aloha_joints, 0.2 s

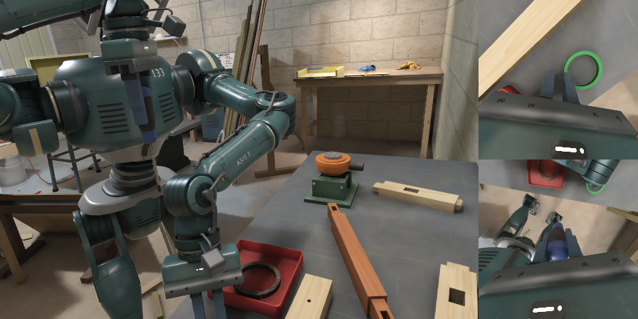R joints 115 26 -76 113 -59 103 -133, 312 -60 1128, 0 0 -100, 72 -69 0, 28. L joints 80 0 -96 72 68 -70 -132, 515 -98 829, 28 -13 -95, -48 -88 -2, 16. Torso joints 358. Base. Camera 837 -253 1227, -76 55 -34, 61 78 -10
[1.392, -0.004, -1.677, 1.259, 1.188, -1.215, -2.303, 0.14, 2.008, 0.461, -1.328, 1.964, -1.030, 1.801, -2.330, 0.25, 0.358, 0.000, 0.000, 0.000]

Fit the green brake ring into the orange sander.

[1.353, -0.087, -1.678, 1.110, 1.194, -1.162, -2.414, 0.14, 2.008, 0.460, -1.327, 1.963, -1.029, 1.801, -2.329, 0.00, 0.358, 0.000, 0.000, 0.000]
